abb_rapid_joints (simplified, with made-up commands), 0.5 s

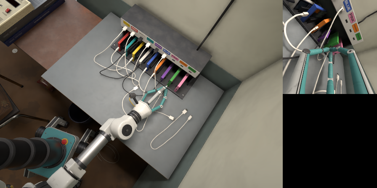R joints -18 6 20 94 -42 -6 116, 509 -536 50, 88 -40 -24, -26 -84 47, 1, tips 0 -8 199, 4 1 198, -6 6 199. Torso joints 466. Base. Camera 180 -464 841, 32 3 -95, 33 -94 8
MoveAbsJ [-17.5,6.4,19.8,94.5,-41.8,-6.2,115.5], v10, fine, tool0;
g_MoveTo 0.8;
Set_thumb [0.0,-7.8,198.7];
Set_index [4.2,1.3,197.9];
Set_middle [-5.5,6.0,199.2];
Set_torso [465.6];
Set_base [0.0,0.0,0.0];

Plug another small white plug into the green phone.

MoveAbsJ [-16.5,8.0,17.9,94.8,-38.3,-10.5,118.0], v20, fine, tool0;
g_MoveTo 0.4;
Set_thumb [0.0,2.8,194.6];
Set_index [-6.8,-4.3,193.0];
Set_middle [7.3,-4.2,193.2];
Set_base [0.1,0.1,0.0];
